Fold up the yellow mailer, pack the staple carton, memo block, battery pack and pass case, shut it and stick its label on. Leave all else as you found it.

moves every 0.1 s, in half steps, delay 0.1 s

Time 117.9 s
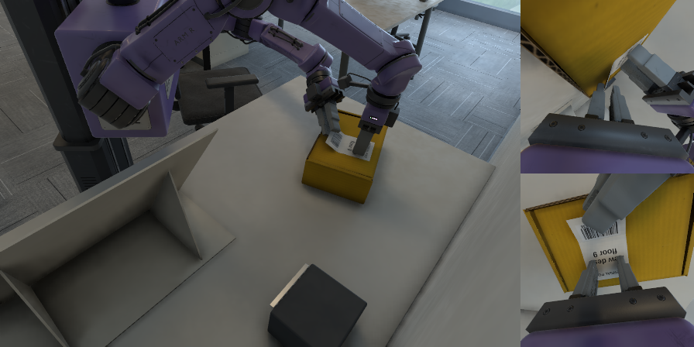C544 R566629407494600503541500591036e495539395 L549624414514539409556421475014e493606533

L494502503
L485500507
L468500514500496500500
L456498525500492500500
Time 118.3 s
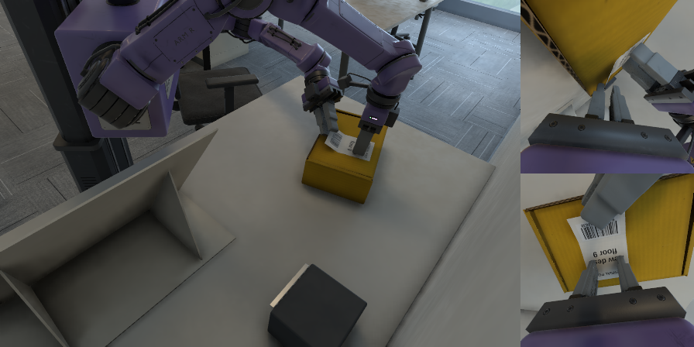C544 R566629407494600503541500591036e494539395 L547624415514539409556421475014e493606534

R500496498 L451492544500490500500
R494488501 L459484563500490500500e463474574
R475484509 L467470573500490500500e457472575
R457488518 L469460575500490500500e454470572
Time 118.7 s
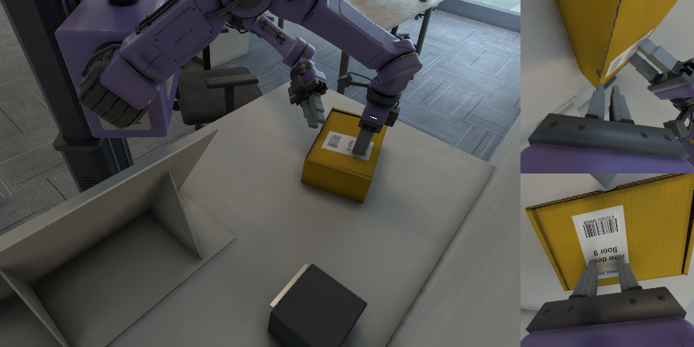C544 R566629407493600503541500591036e494539395 L540623423520539410558421479014e489602544

R453500521 L473454564500492500500e460472558
R463514517 L481458548
R479518510 L491472528
R493516503 L498486511
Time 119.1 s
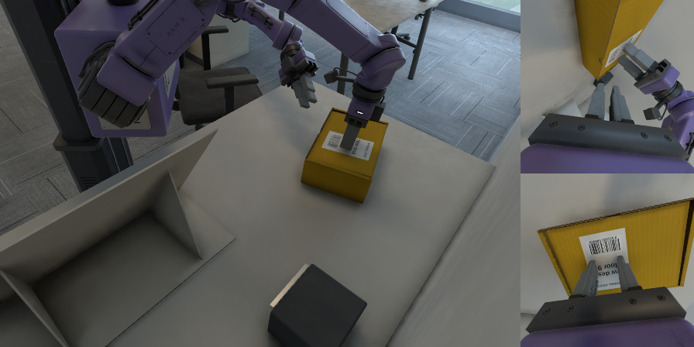C544 R558629411494600502541500591036e490534397 L535615433524539411558421481014e482597554

R496500501
R493488503
R474484511 L500500500
R455486521
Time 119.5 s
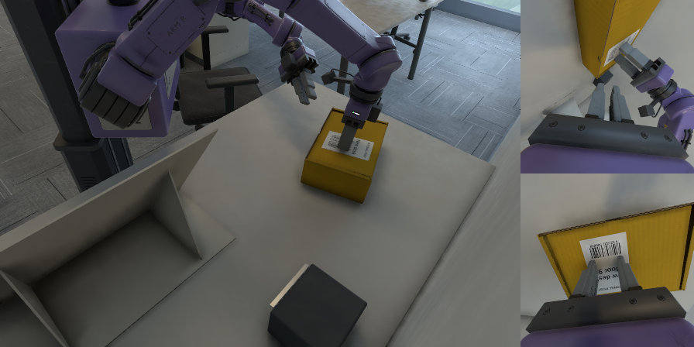C544 R557629411494600503541500591036e489534398 L536615434524539411558421481014e481596556

R449498522
R459510518
R478516510
R491516504
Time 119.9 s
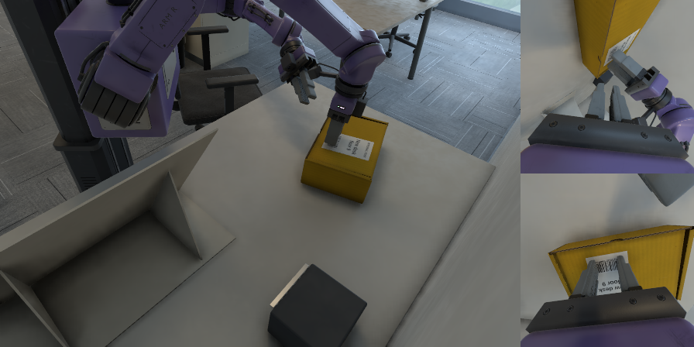C544 R550629415494600503541500591036e484529399 L535614434524539411558421481014e481596556

R498510500
hold
hold
R497458493500500500524 L506488511500500500540
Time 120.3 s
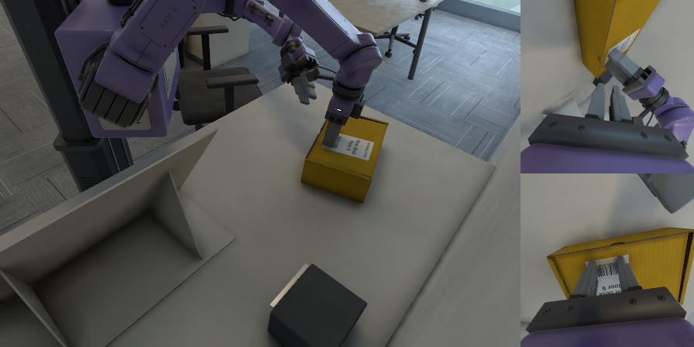C544 R549630415494600503541500591036e484529400 L535615434524539411558421481014e481596556

R490416481 L511478524500500500540
R479392453 L514468534500500500537
R464402425 L513464534
R455420401 L514464534
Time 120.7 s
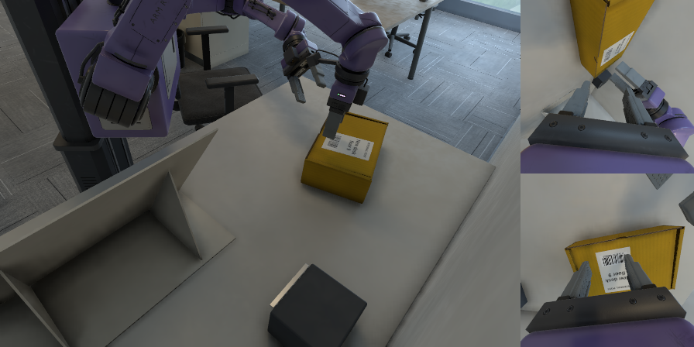C544 R547617410494600503541500591060e478525397 L537611438524539411558421481060e479595557

R454436395 L516468532
R467460423 L512478522
R480480461
R494494489
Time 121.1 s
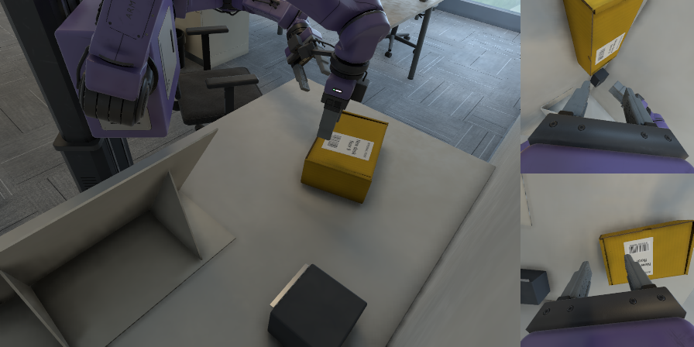C544 R540607395494600503541499591060e468517388 L539606443524539411559421481060e477594559

hold
hold
hold
hold
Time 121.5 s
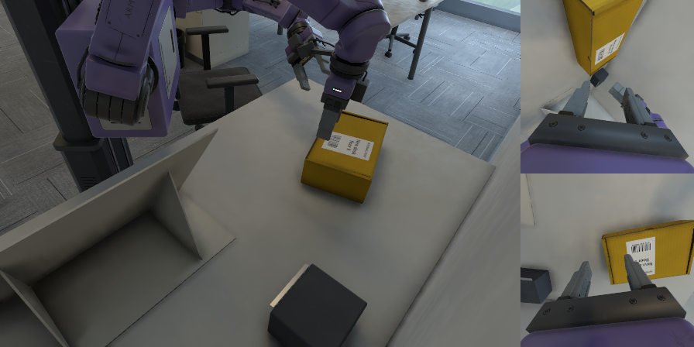C544 R540607394494600503541500591060e467517388 L540606443524539411559421481060e477593559

hold
R500500498
hold
hold
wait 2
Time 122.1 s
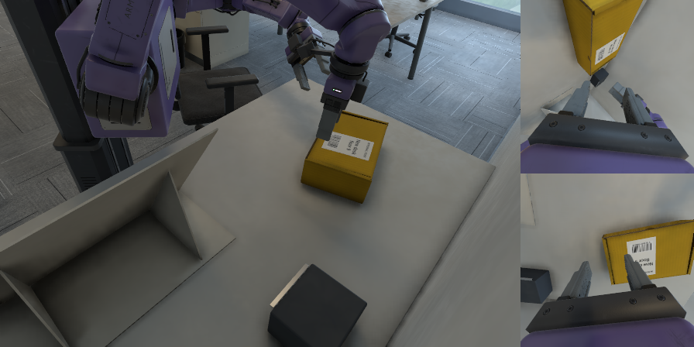C544 R540607394494600503541500591060e467517388 L540606443524539411559421481060e477593559

hold
hold
hold
hold
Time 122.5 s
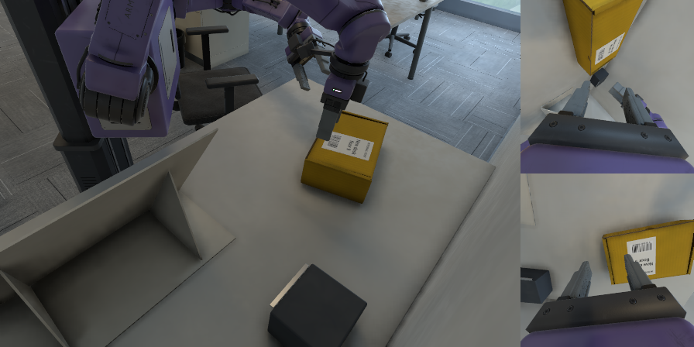C544 R540607394494600503541500591060e467517388 L540606443524539411559421481060e477593559

hold
hold
hold
hold
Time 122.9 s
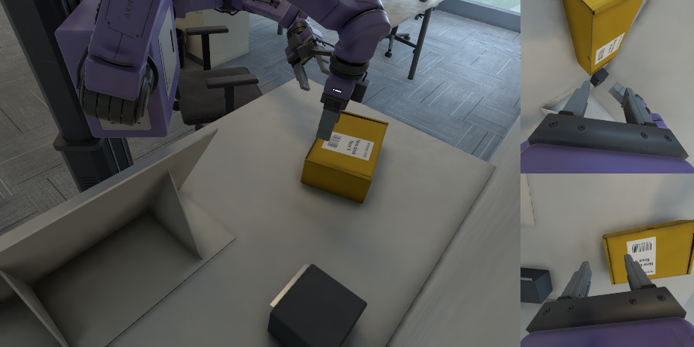C544 R540607394494600503541500591060e467517388 L540606443524539411559421481060e477593559

done
